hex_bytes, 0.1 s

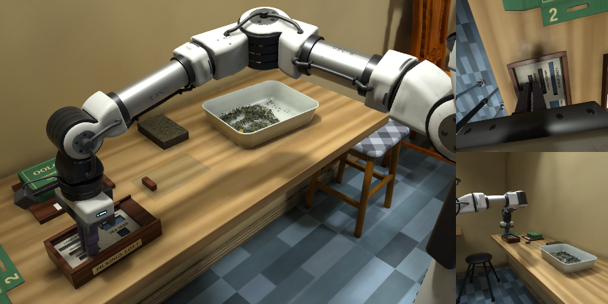R -246 551 516, -8 99 -7, -70 0 71, 6. Base. Camera 1375, 0 57 82, 100 1 0

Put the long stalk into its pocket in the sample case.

7C980C7337F87FE855ED9800800800
